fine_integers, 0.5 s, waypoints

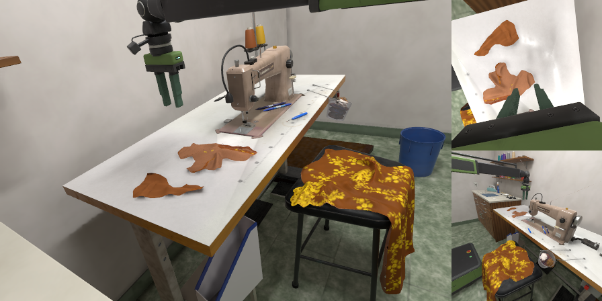R 906 -171 941, 2 0 -100, 100 -1 2, 38. Camera 318 400 1175, 52 -71 -47, -84 -53 -14
90561,-17149,94136,22203,22054,231,3780

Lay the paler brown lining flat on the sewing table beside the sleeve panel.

done
